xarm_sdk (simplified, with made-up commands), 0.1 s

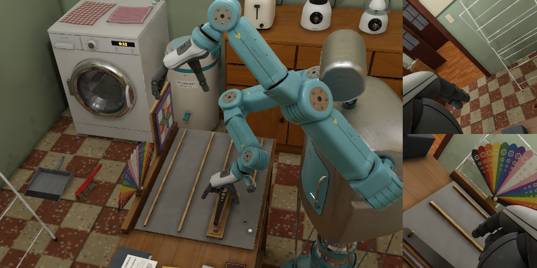R 427 -65 97, 4 -1 -100, 94 -33 4, 71, tips 15 -12 123, 17 106 124, 6 43 77. L 534 51 636, 0 0 -100, -100 0 0, 96, tips 15 12 123, 21 -106 124, 4 -106 125. Base. Camera 574 944 1225, -7 -77 -63, -99 12 -4
right.set_servo_cartesian([427.3, -65.4, 96.8, 177.7, -0.4, 70.4])
right.set_gripper_position(630)
right.move_thumb(15.3, -11.6, 123.2)
right.move_index(16.6, 105.8, 123.7)
right.move_middle(5.8, 43.4, 76.9)
left.set_servo_cartesian([534.1, 50.9, 636.2, -179.7, 0.0, -90.0])
left.set_gripper_position(850)
left.move_thumb(15.2, 12.0, 123.1)
left.move_index(21.2, -105.7, 124.2)
left.move_middle(4.1, -106.2, 125.3)
base.move(0.0, 0.0, 0.0)

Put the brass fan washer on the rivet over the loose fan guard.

right.set_gripper_position(637)
right.move_thumb(15.4, -12.4, 123.4)
right.move_index(15.0, 105.8, 123.6)
right.move_middle(6.1, 43.3, 74.9)
base.move(-0.1, 0.0, 0.0)
